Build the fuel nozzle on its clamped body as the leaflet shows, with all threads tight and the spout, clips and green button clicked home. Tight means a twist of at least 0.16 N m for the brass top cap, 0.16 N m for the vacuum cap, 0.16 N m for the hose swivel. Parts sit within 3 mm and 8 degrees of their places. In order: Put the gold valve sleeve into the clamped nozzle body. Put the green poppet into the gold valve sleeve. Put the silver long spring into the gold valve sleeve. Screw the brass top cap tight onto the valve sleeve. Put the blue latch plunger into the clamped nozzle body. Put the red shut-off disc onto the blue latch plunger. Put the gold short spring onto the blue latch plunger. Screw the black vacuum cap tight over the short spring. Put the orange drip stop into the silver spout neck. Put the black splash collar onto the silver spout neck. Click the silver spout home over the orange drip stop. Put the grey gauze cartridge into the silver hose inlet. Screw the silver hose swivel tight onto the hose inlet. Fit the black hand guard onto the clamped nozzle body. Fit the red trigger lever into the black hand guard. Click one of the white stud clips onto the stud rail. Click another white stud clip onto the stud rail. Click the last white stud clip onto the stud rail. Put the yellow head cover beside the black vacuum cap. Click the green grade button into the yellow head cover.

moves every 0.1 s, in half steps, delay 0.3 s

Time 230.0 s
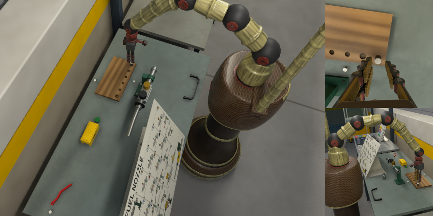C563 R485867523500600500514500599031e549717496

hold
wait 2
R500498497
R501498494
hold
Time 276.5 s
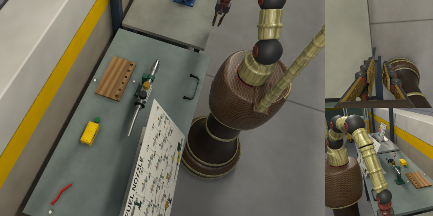C563 R630866608499600500595501469021e635707553

hold
hold
R502496496
R501496494
hold
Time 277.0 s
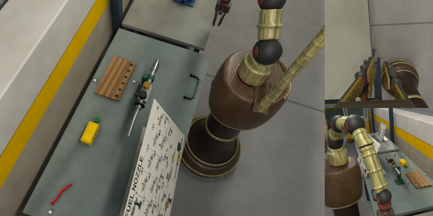C563 R630866608500600500595500470021e635707553

hold
hold
B500502500
B501508500
R502496496 B501516500
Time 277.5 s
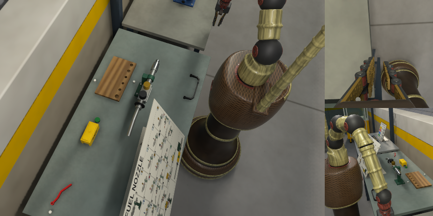C563 R630865608500600500595500470021e635707552

B502525500
B502534500
B503543500
B504550500
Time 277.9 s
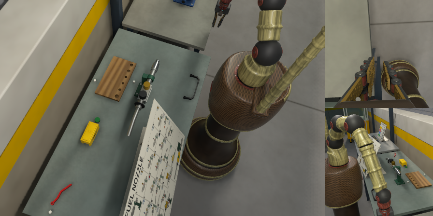C563 R628866603500600500595500470021e634706547

B505556499
B505562499
B505567500
B506571500
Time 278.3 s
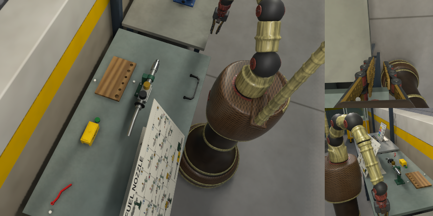C563 R622865584500600500595500470021e628706528

B506574500
B506576500
B506577500
B506576500
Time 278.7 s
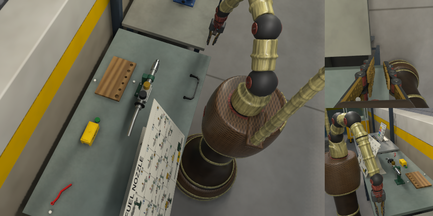C563 R614865557500600500595500469021e619706502

B505574500
B505571500
B505567499
B505562499
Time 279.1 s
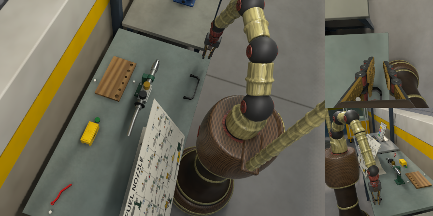C563 R604865528500600500595500469021e610707473

B504556500
B504550500
B503542500
B503534500
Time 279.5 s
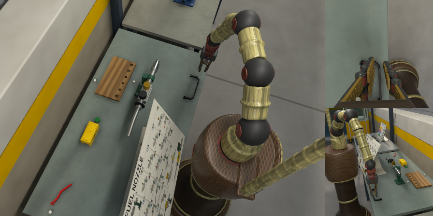C563 R597865506500600500595500469021e604707454

B502526500
B501517500
hold
hold
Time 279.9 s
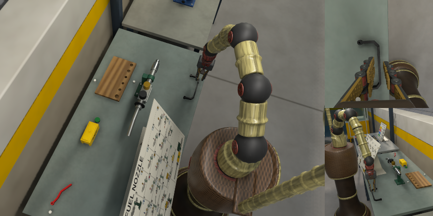C563 R592865490500600500595500469021e597707435

hold
hold
hold
hold
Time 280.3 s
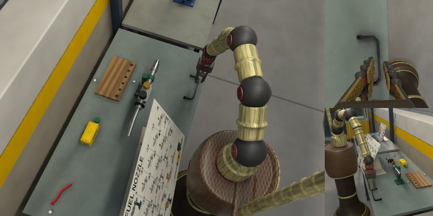C563 R592866489500600500595500469021e597707433

hold
hold
hold
R501510494
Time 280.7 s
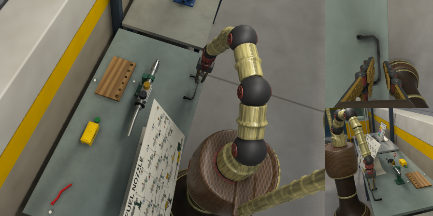C563 R591865488500600500595500469021e597706433

R498522491
R499538488
R498544491
R501538492
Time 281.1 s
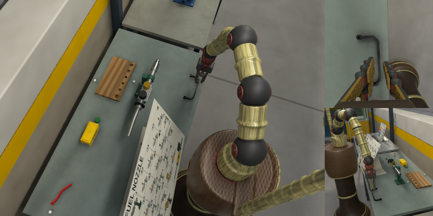C563 R591868488500600500595500469021e597708433

R501524494
hold
hold
hold
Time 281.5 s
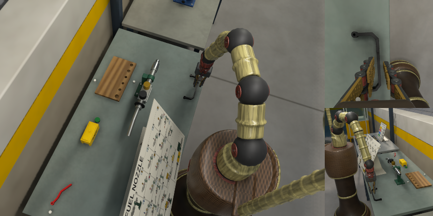C563 R591876487500600500595500469021e596714436

hold
hold
R500502497500498500500
R500508497
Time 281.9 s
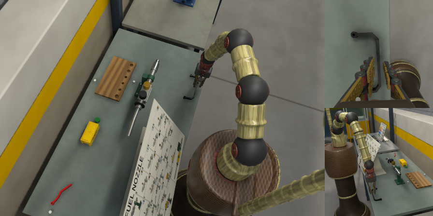C563 R591876486500600500595500469021e596715436

R499518496
R498524494
R499526493
R501522494
R502514499
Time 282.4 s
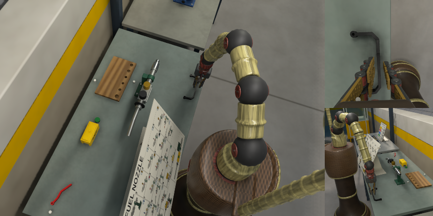C563 R591879486500600500595500470021e596718437

R502508499501500502479
hold
hold
hold
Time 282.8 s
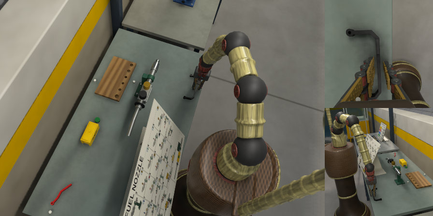C563 R591884486500600500595500470021e596721437

hold
hold
hold
hold
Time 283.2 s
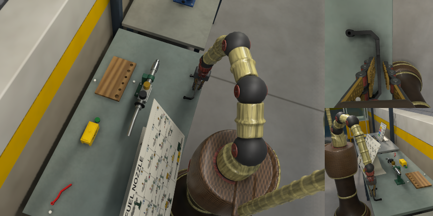C563 R591884486500600500595500470013e596721437

hold
hold
hold
R502488499
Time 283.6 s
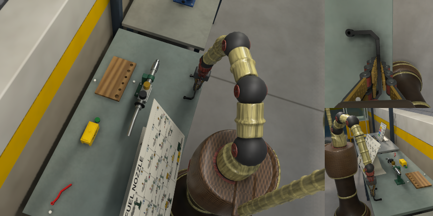C563 R591884486500600500595500470007e596721437

R497476500500500503500
R488452507496498511500
R477434516493496523500
R461422528489494541500
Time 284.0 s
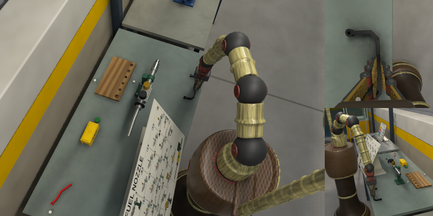C563 R591883486499600500595501470007e596720437

R447420533489492557500
R443424534493492566500
R442436523500494568500
R432458494506498569500
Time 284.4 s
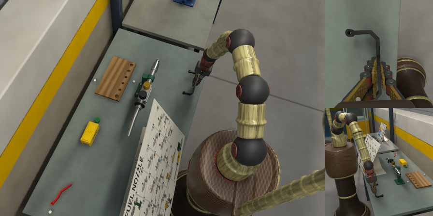C563 R586873488486599495595512472007e600715436

R421480467508502569500
R411502438510504571500
R407512426510506571500
R405518417511508570500
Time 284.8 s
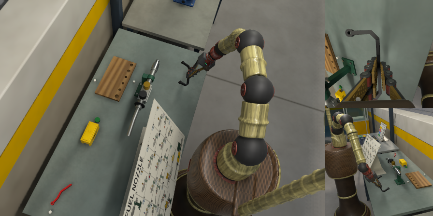C563 R572861491441580491579556475007e611720437

R405518417514510567500
R404518415522516561500
R405516417527524555500
R410514423532530544500
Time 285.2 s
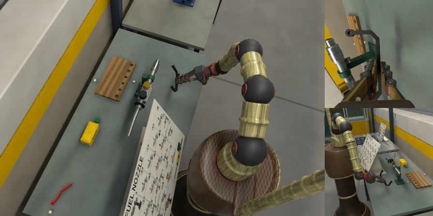C563 R555863479414550496550583476007e612733437

R419512431534534534500
R432510452527528522500
R447506471518520514500
R464500493
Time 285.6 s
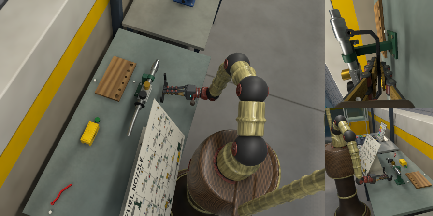C563 R534867461402512518510599490007e601758433

R479498499
R491496502501500502500
hold
hold
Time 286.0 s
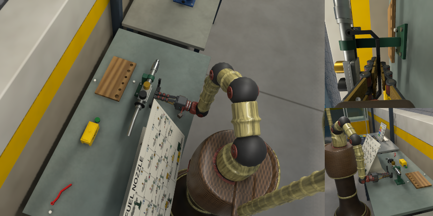C563 R524869456405501530501600500007e591764430

hold
hold
hold
R500496503499500498500
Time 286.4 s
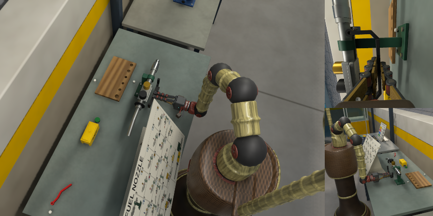C563 R524869457405500530500600501007e591764430

R497494510
R494494515498502497500
R494496515
R492496509
R489494506
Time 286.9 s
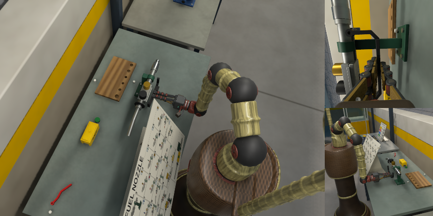C563 R523869459405502530502600499007e590763430

R484496502
R482496504
R488496501
hold
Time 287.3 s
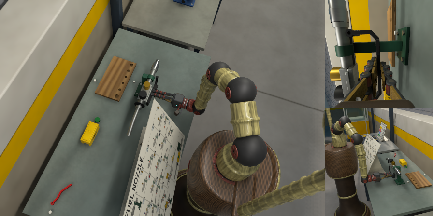C563 R520869461405502531502600499007e588763430

hold
hold
hold
R492496499
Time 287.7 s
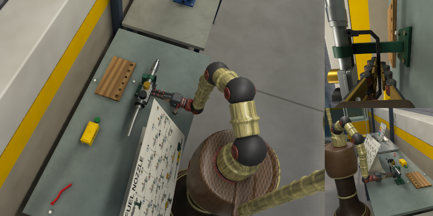C563 R519869461405503531502600499007e587763430

R481496502
R475496504
R478496504
hold
R498496497500500500510
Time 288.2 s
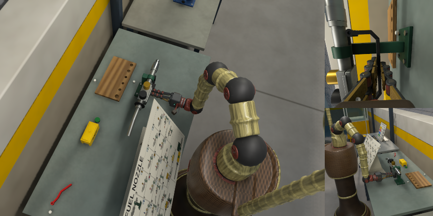C563 R516869462405502531502600499007e584763430

R502496496
hold
hold
hold
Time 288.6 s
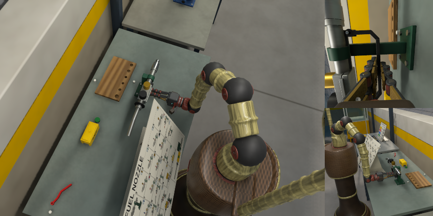C563 R514869463405503531502600499007e583763430

hold
hold
hold
hold
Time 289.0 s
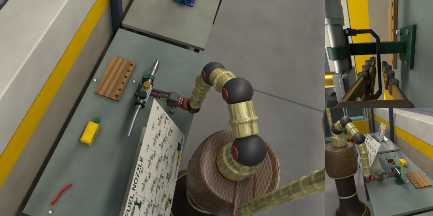C563 R514869462405503531502600499017e583763430

hold
R512496493
R524494489
R539488482496498501500
R550474476487494503505
R549442465466486506500
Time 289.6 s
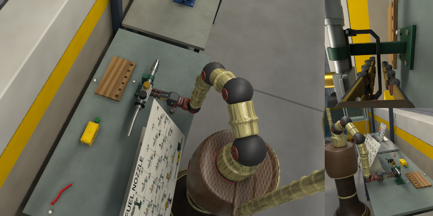C563 R515869462405503531502600499017e585763430

R540410457445480507500
R528382451427474506500
R523370444420470504500
R517366444420468499500
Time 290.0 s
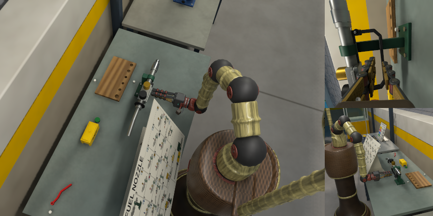C563 R524861457403505525501599483017e594750432

R509376440424466491500
R482406431432460482500
R452444418442456474500
R423478411450450468500
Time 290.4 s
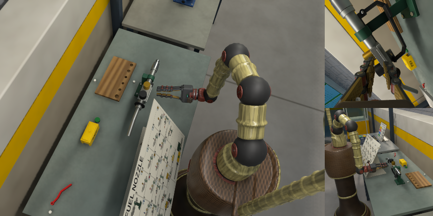C563 R529840448401512505506580440022e599728431

R405496407456448463500
R398506402461450457500
R399508399470452452500
R400508401481456446500
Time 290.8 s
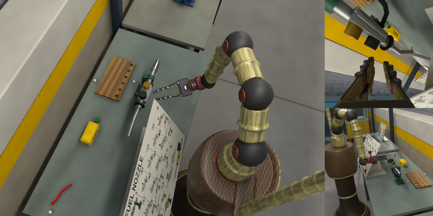C563 R519828431410527466543542420022e584707427

R400508401490458445500
R399506399499462443500
R398508402504466444500
R399508403513474445500
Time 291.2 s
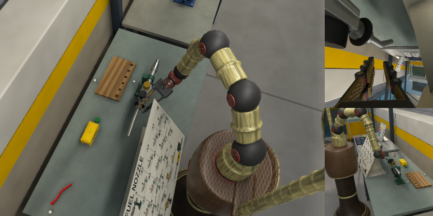C563 R499830411439545435575507434022e558702417

R401508405522480447500
R401506405529486452500
R401506405532490457500
R399508406537496463500
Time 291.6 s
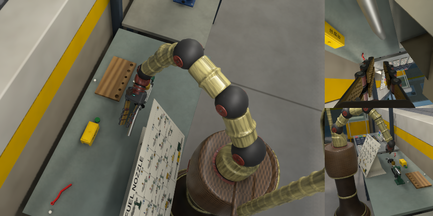C563 R479833391477566428585477452022e534698398

R398508407541502471500
R399510406541508478500
R402512409543510484500
R406526411540512489500
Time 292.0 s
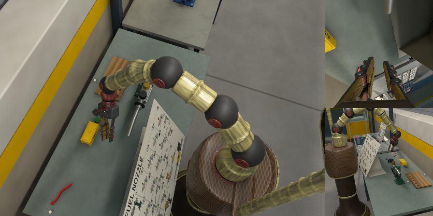C563 R458835373503584446580465450022e518698376

R411542415535512496500
R419562419527512502500
R423574423522512506500
R427582425521512507500
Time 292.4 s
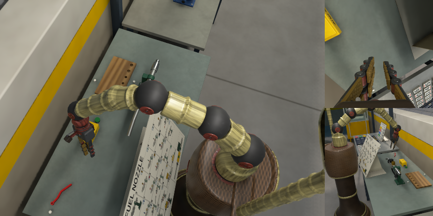C563 R438840354510595472573474437022e507704355

R429584426519512508500
R431582424520512510500
R435578429520510510500
R450572445515508509500
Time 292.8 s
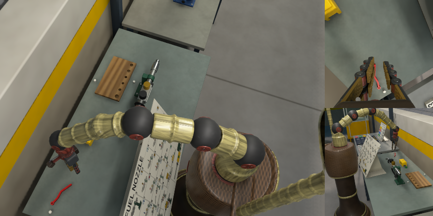C563 R422855337506599487568486428022e499721340

R469562466509506505500
R487542490504504505500
R498524501
hold
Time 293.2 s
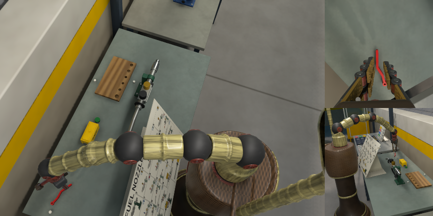C563 R410871323501600499564499423022e495741329

hold
hold
hold
R504498502
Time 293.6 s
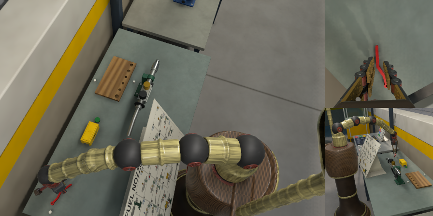C563 R408876322500600500564500423022e494744328

hold
R505496504
R506496505
R505496506
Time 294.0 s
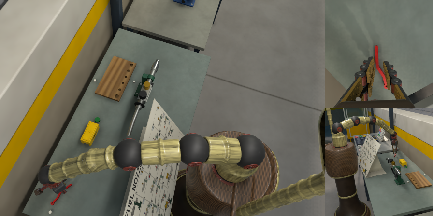C563 R408876322500600500564500423022e494744328

hold
hold
hold
R504500502
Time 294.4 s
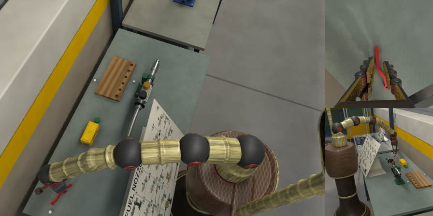C563 R409876323500600500564500423022e494744329

R504506502
R502516503
R502524503
R502526503
R501522502
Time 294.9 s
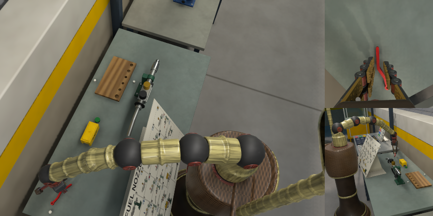C563 R408877323500600500564500423022e494746329

R504514502
R504506502
R504500502
R503498500
